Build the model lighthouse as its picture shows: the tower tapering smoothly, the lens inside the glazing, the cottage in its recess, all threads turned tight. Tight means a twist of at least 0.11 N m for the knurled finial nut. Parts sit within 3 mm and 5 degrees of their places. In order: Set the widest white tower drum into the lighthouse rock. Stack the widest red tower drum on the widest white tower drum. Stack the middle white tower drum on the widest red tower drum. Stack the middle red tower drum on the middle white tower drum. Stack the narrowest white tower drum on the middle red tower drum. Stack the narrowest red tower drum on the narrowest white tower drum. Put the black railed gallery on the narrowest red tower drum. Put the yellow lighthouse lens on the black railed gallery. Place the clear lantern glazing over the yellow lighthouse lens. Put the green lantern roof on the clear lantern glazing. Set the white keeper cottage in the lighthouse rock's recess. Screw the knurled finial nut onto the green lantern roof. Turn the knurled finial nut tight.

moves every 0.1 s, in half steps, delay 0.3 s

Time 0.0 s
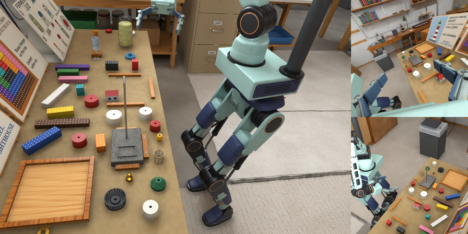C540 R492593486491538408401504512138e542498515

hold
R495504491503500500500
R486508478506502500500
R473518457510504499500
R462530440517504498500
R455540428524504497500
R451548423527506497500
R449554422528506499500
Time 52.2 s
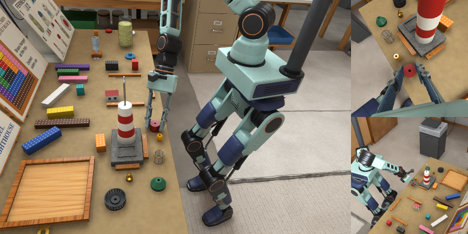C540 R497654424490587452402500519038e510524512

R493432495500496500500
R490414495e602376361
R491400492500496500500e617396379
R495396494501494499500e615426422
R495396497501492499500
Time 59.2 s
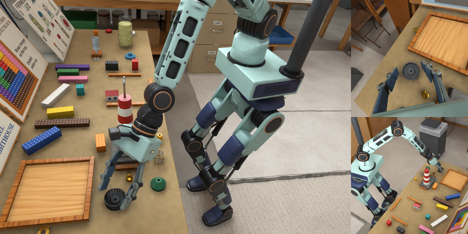C540 R475652349465583456421500562075e529523423

R499500501
R500500500500500500471
R500500500
hold
hold
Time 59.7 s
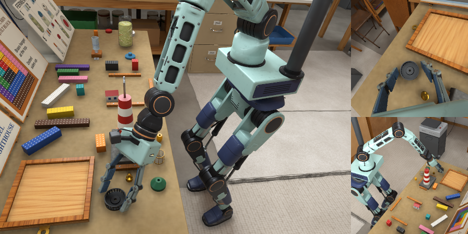C540 R475655349465583456422500562075e526525423

hold
hold
hold
hold
R501484504500498500500
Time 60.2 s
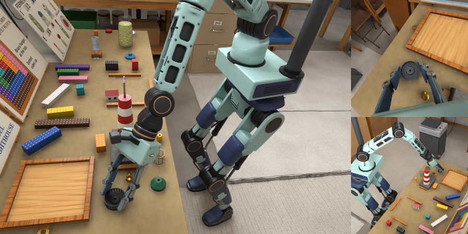C540 R475655349465582456422500562057e526525424

R501468510500494500500
R502448517500492500500
R504434523501488499500
R504418531501484499500
R503410540500482500500
R503404543500480500500
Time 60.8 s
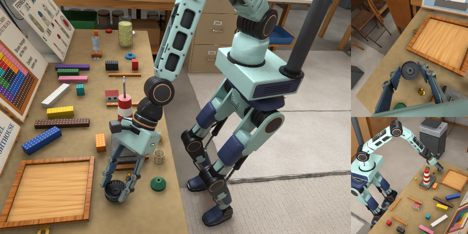C540 R475646352467582454419500558057e527520428

R503406543501478499500
R500408543501476499500e514454582
R499408544500476500500e512460583
R496408549499476499500
R497410551500474497500
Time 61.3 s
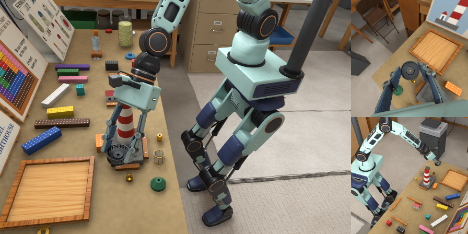C540 R476621363476583449409499542057e531503447

R494414559501474499500
R493424568500476500500
R495436579500480500500
R495448588499482499500
R496464589499486499500
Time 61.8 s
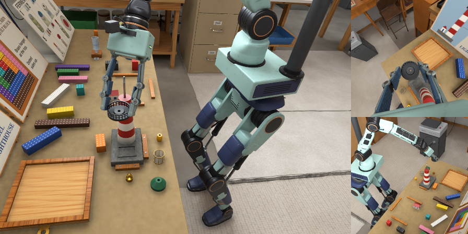C540 R475597378488583445402499521057e537494466

R497478583501490499500
R499490565501494499500
R499500544
R499504523501498499500
hold
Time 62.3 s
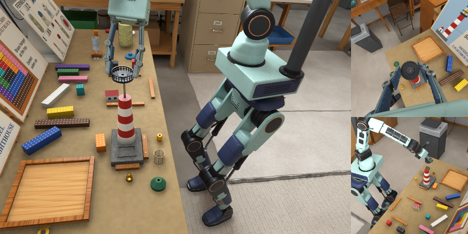C540 R474586400495583444400499508057e546489478

hold
hold
R500510500
R500520500
R499526499499500501500
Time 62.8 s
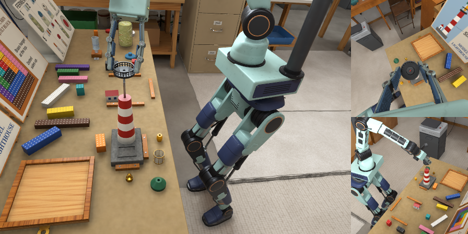C540 R474586405496583444400500507057e547488479

R499528499
R500540500
R500552500
R500556500
R500554500
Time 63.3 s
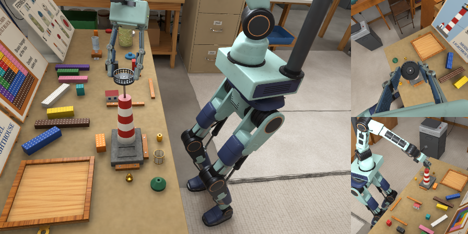C540 R474593404496583444400500507057e544489479

R500542500
R500526500
R500512500
R500504500
hold
